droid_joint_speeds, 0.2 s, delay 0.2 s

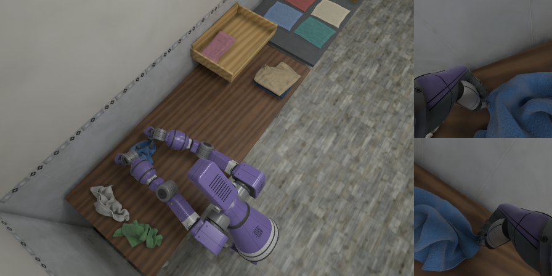R joints 112 4 -39 49 23 -78 29, 773 -81 47, 4 0 -100, 100 -6 4, 0, tips 14 38 125, 20 54 126, 4 52 126, -12 47 122. L joints 129 -6 -46 3 28 -64 33, 790 140 40, -4 -2 -100, -93 -36 4, 1, tips 16 -37 126, 23 -52 126, 5 -53 126, -13 -47 121. Torso joints 243. Base. Camera 83 254 1583, 23 -34 -91, -80 -60 2

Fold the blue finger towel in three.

[0.00, 0.01, 0.01, 0.01, 0.04, 0.02, -0.09, 1.00, 0.000, 0.000, 0.000, 0.000, 0.000, 0.000, 0.000, 0.000, 0.000, 0.000, 0.000, 0.000, -0.03, 0.05, 0.00, 0.13, -0.01, -0.07, 0.03, 1.00, 0.000, 0.000, 0.000, 0.000, 0.000, 0.000, 0.000, 0.000, 0.000, 0.000, 0.000, 0.000, 0.000, 0.000, 0.000, 0.00]
